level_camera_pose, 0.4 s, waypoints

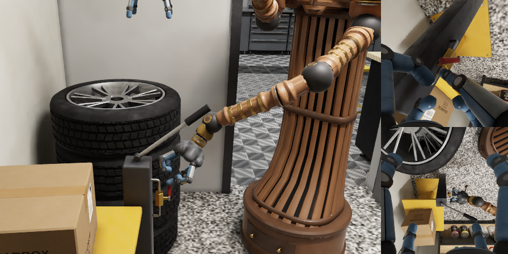R -163 132 1620, 0 100 0, 72 0 -69, 195, tips 0 -110 179, 109 0 179, 0 109 179, -109 0 179. L -66 732 1279, -57 77 -28, 69 64 34, 14, tips 0 0 179, 34 0 132, 0 -34 132, -35 0 132. Camera 1436, 1 37 93, 100 -2 0
R459533655500600500572500431195t500500500i500500500m500500500r500500500 L483683570443577472569564534014t500500500i500500500m500500500r500500500

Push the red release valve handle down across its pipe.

L483688575442577472569564533016r500500501
